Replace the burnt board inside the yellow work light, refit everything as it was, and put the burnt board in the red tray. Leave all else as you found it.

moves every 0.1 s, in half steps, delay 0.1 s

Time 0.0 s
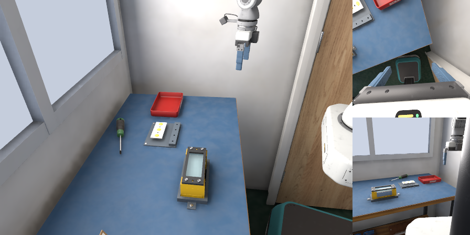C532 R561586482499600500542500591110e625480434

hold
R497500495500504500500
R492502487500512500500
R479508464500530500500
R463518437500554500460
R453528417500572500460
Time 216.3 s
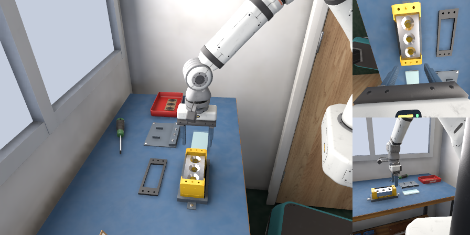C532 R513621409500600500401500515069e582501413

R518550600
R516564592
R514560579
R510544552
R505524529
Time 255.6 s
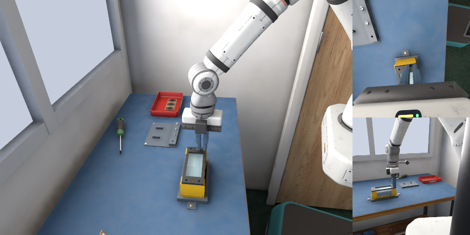C532 R516623401500600500591500458008e583501409

R500500500502628500500
R500500500502612500510
R500500500502530502507
R500500500500438500500
R500500500500384500500
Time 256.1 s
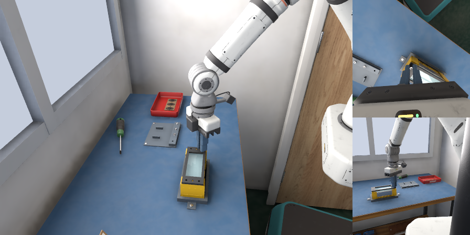C532 R516623401500600500562500421015e583501408

R498500500498372500500
R500498500498370500500
R500498500500370500500
R500500500500370500500
R500500500500370500500
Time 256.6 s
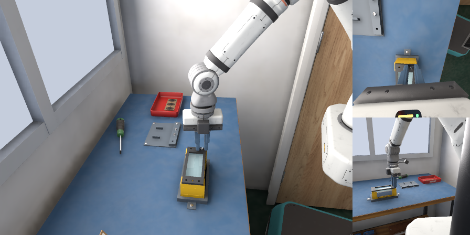C532 R516623401500600500599500510015e583501409

R500500500498372498500
R500500500498372498500
R500500500500372500500
R502500500500370500500
R502498500500370500500
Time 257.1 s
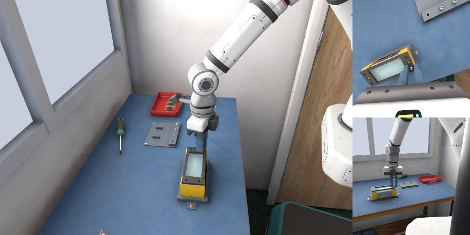C532 R516623401500600500523500597015e583501408

R500498500498370498500
R500500500498372498500
R500500500500372500500
R500500500500372500500
R500498500500370500500
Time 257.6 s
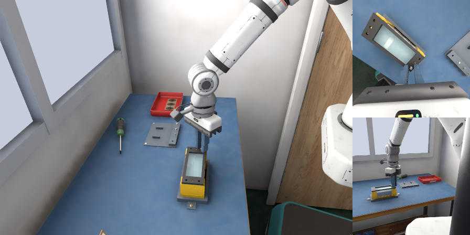C532 R516623401500600500423500563015e583501408

R500500500498370500500
R500500500498370500500
R500500500500372500500
R500500500500372500500
R502500500500370500500
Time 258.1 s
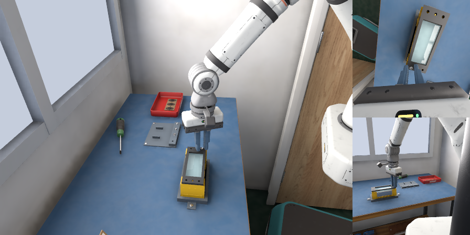C532 R515623401500600500409500458015e583501408

R502498500498370498500
R500498500500372498500
R498500500500380500500
R500500500498420500500
R502500500498466500500
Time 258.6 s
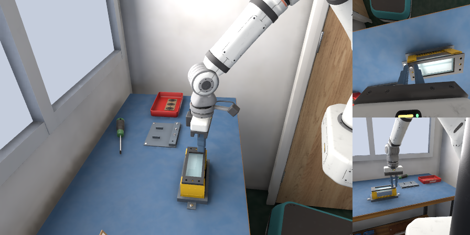C532 R516623401500600500487500401015e583501408

hold
hold
hold
R500500500500500500486
hold
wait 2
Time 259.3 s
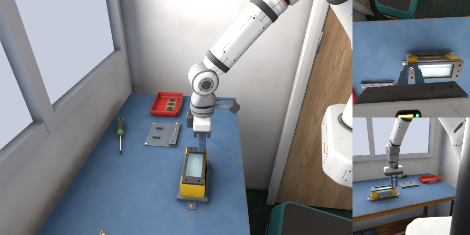C532 R516623401500600500490500401009e583501409

hold
hold
R500498500500528500500
R500498500502576500500
R500500500502612500500
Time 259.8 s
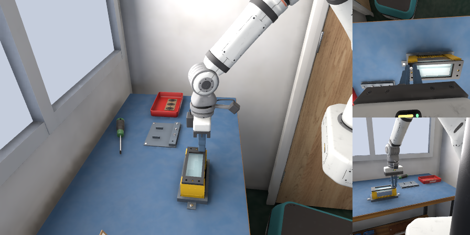C532 R516623401500600500477500403007e583501409

R500500500502626500500
R500500500500628502500
R500500500502630502500
R500500500502630500500
R500500500500630500500
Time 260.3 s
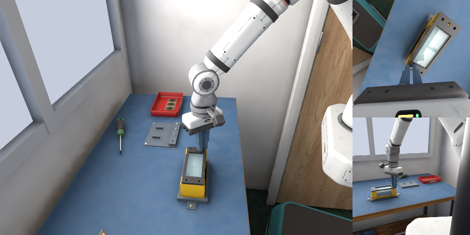C532 R516623401500600500403500476007e583501408

R500500500500628500500
R500500500500628500500
R500500500502628500500
R500500500502630500500
R500500500502630500500
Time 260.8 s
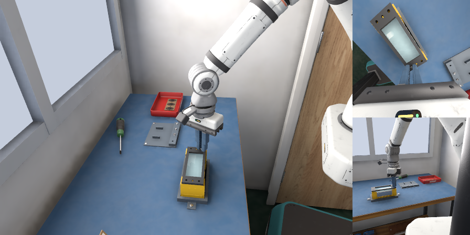C532 R516623401500600500436500577007e583501408

R500500500500630502500
R500500500502628502500
R500500500502628500500
R500500500500628500500
R500500500500630500500
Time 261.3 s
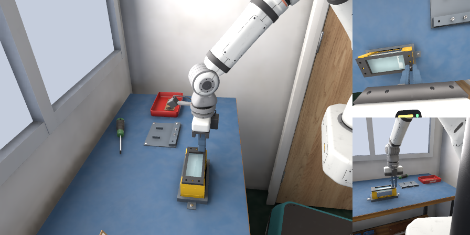C532 R516623401500600500541500591007e583501408

R500500500502630502500
R500500500502630500500
R500500500502628500500
R500500500500628500500
R500500500500630502500
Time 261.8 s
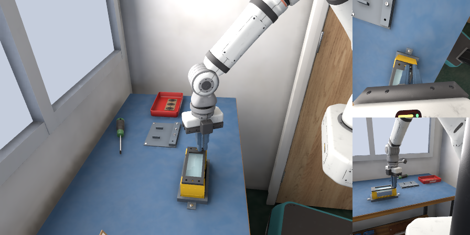C532 R516623401500600500599500513007e583501408

R500500500502630502500
R500500500502602500500
R500500500500554500500
hold
R500500500500502500500
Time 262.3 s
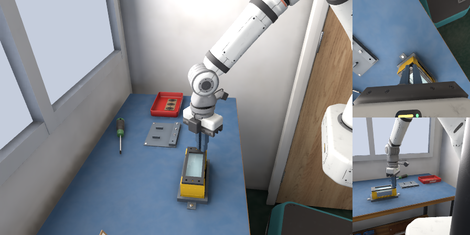C532 R516623401500600500571500430007e583501409

hold
hold
R500500500500548500500
R500500500502582500510
R500500500500526500508
R500500500500436500500
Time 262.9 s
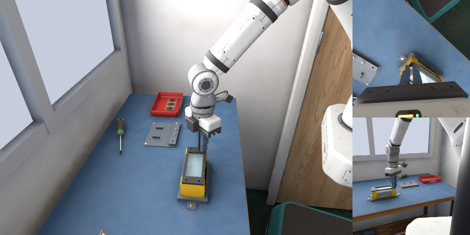C532 R516623401500600500548500413007e582502408

R500500500500382500500
R500498500500372500500
R500498500498370500500
R500500500498378500500
R500500500498420500500
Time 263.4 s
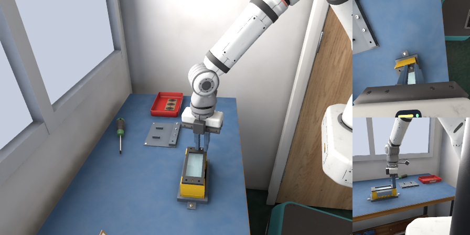C532 R516623401500600500599500488015e583501408

R500500500500468500500
hold
hold
R502500500500500500485
hold
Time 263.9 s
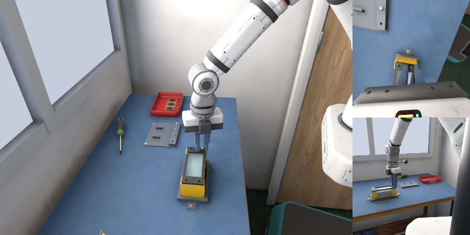C532 R516623401500600500599500513015e583501408

hold
hold
hold
hold
hold
hold
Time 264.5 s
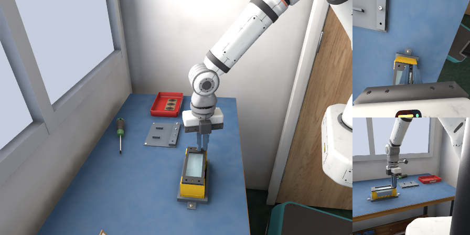C532 R516623401500600500599500513008e583501409

R500498500500508500500
R500500500500550500500
R500500500500596500500
R500500500500622500500
R500500500502620500500
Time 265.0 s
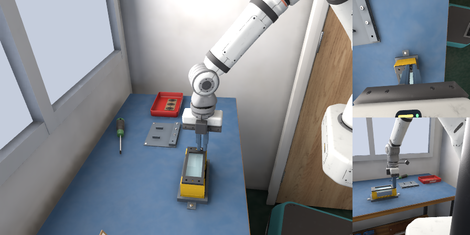C532 R516623401500600500592500460008e583501409

R500500500502580500500
R500500500500534500500
hold
hold
R500500500500530500500
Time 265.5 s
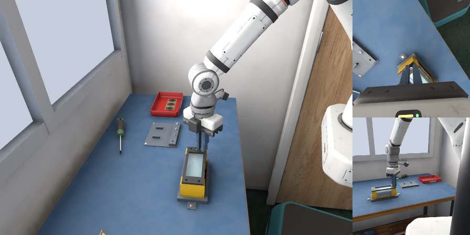C532 R516623401500600500572500430008e583501409

R500500500502558500500
R500500500502566500500
R500500500500554500510
R500500500500532500508
hold
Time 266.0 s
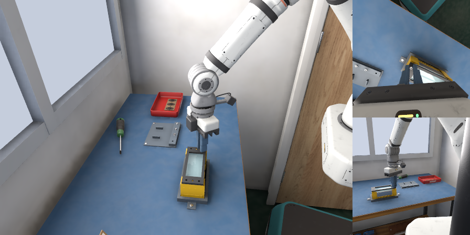C532 R516623401500600500536500407017e582502409

hold
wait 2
R500494500
R500490502500496500500
R494482511500478500500
R486478522500456500500
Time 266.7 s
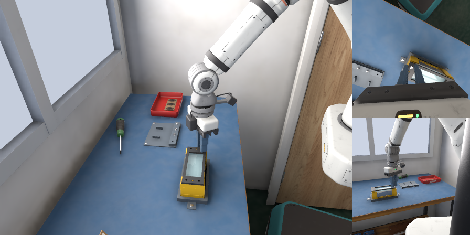C532 R516622401500600500537500407015e583501409

R476482539498424500500
R469492552498398500500
R464500559498382500500
R464506559500378500500
R464516559500378500500
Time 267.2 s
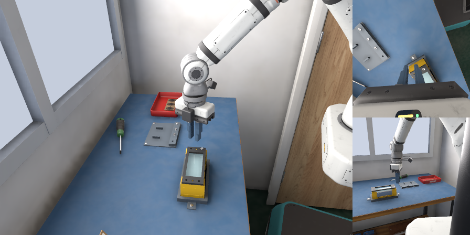C532 R509620412500600500592500460015e580503415

R464526559500378500500
R464538561498376500500
R466544561498376500500
R466544559500378500500
R466540557500380500500
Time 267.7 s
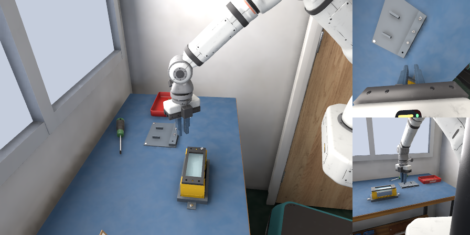C532 R500628428500600500579500561015e571513423

R469530552500390500500
R475522545500408500500
R483512528500440502500
R492506513500470500500
hold
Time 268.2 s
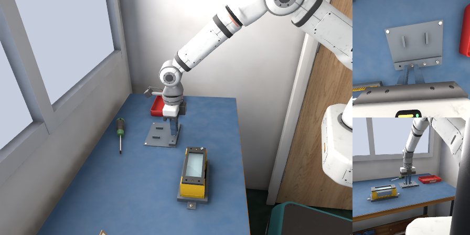C532 R493634438500600500515500599015e567520428

hold
R500500500
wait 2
R500506500
R500512500
R500514500
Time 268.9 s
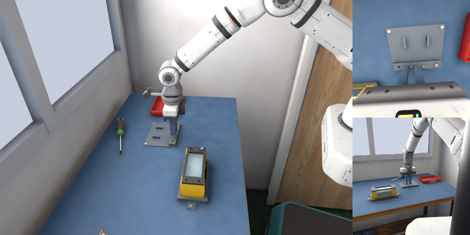C532 R493635438500600500513500599015e566521428

R502510500
R502506500
hold
hold
R500498500500500502485
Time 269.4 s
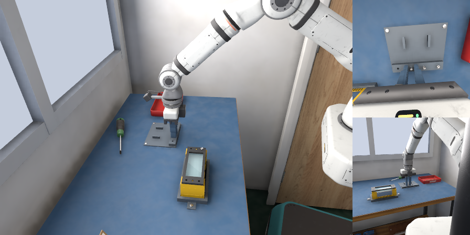C532 R493637439500600500513500599015e566522428

hold
R500498500500500500500
hold
hold
hold
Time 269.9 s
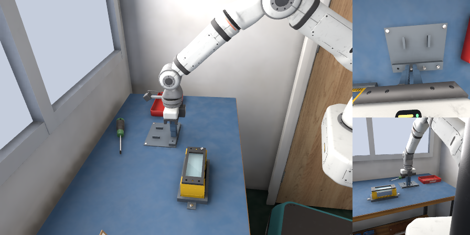C532 R493637439500600500513500599008e566522428

R500484500
R500462498
R501428496500494500500
R502408488500484500500
R503412468500454500500
R507438444500422500500
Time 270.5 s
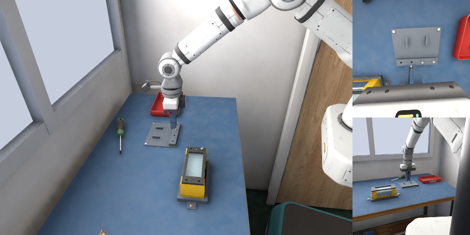C532 R493622437500600500505500600008e572513426

R510468425500398498500
R511488417498386498500
R512500415498380498500
R512500415498380500500
R512500415498380500500
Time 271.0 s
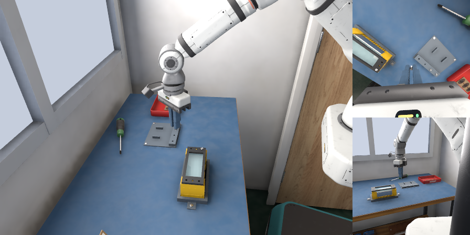C532 R496616418500600500423500564008e575509416

R512500413498380500500
R512500415498378500500
R512500415498378500500
R512500415498380500500
R512500415500380500500
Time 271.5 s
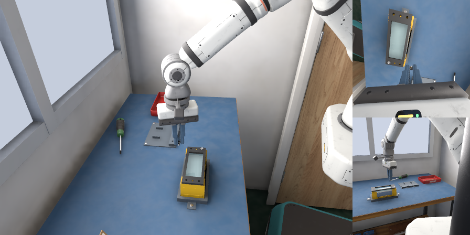C532 R499616396500600500407500465008e576508405

R512500415500380500500
R512500415498380500500
R511502421498386500500
R509504429498398500500
R506512448500428500500
